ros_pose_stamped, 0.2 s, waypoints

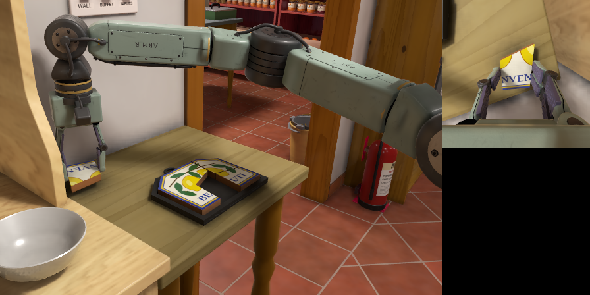R 820 234 42, 0 0 -100, 37 93 0, 58. Base. Camera 152 592 409, 60 -69 -41, -74 -67 4
pose: {position: {x: 0.8201, y: 0.2340, z: 0.0417}, orientation: {x: 0.186, y: 0.983, z: 0.000, w: 0.000}}
gripper: {position: 0.0581}
base: {forward: 0.0000, left: 0.0000, turn_left: 0.000}

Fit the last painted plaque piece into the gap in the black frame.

pose: {position: {x: 0.7865, y: 0.2087, z: 0.0650}, orientation: {x: 0.403, y: 0.915, z: 0.000, w: 0.002}}
gripper: {position: 0.0486}
base: {forward: -0.0004, left: 0.0000, turn_left: 0.000}
